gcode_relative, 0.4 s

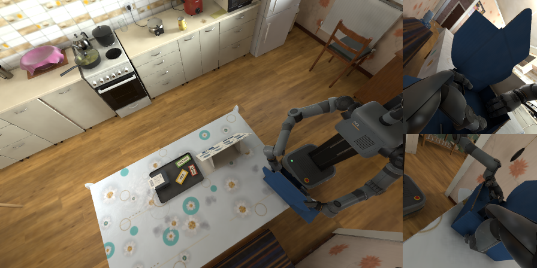R 600 -87 28, 6 2 -100, -25 97 1, 4, tips 17 42 120, 25 61 124, 6 63 122, -14 63 121. L 571 128 70, 3 -99 -11, -99 -4 10, 50, tips 22 -1 123, 27 -90 125, 6 -44 73, -13 -41 66. Base. Camera 1182 34 1403, -13 -43 -89, -90 42 -7

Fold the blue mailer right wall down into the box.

T1 G91 G1 X0.0 Y0.8 Z-5.0 A0.0 B0.0 C0.0 S0.0
T1 M100 (middle) 0.0 -1.0 0.0
T2 G91 G1 X0.0 Y0.0 Z0.0 A0.0 B0.0 C0.0 S46.4
